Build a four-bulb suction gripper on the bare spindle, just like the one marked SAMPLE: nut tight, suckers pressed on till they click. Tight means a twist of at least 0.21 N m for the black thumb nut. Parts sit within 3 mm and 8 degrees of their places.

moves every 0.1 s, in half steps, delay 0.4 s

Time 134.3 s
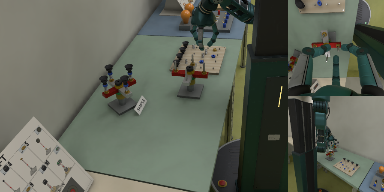C536 R541663560500600500561500421032t500475652i521512653m479512652e604642563

R528540607502544499500
R531544603502544499500
R533550602502544501500
R534554598502544501500
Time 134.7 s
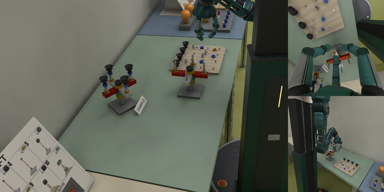C536 R546666584499600499530499405032t500475653i521512653m479512652e607642566

R537558595502542499500
R536562590502542499500
R537570588504542501500
R534576582504540501500
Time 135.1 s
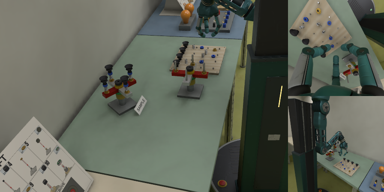C536 R553675605500600499498499400032t500475653i521512653m479512652e609642566

R530578568502534499500
R524574552502526499500
R515562529502516501500
R505548512502508501500
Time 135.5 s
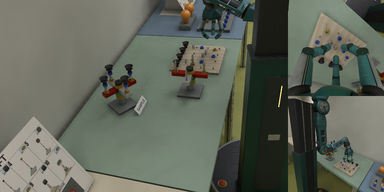C536 R561689624500600499468499405032t500475653i521512653m479512652e607642568

R501526502
hold
R501502498
hold
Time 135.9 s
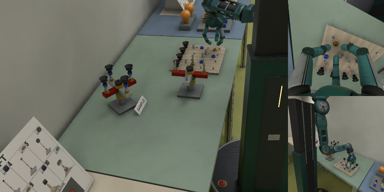C536 R565703633500600499453499412032t500475653i521512653m479512652e604642572

R500502500t500503500i497498500m502499500
R500510500t500509500i492496500m507496500
R499520498t500504500i497498500m503498500
R499526498t500504498i494496497m506497498
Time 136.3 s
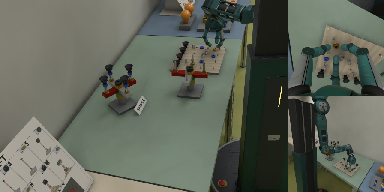C536 R565705633500600500453500412032t500475653i521512653m479512652e604642572

R498526499t500502500i497499500m501499500
R500520500t500504500i496498500m503498500
R500512500t500503501m502499501
R500506500t500503500i498499500m503498500
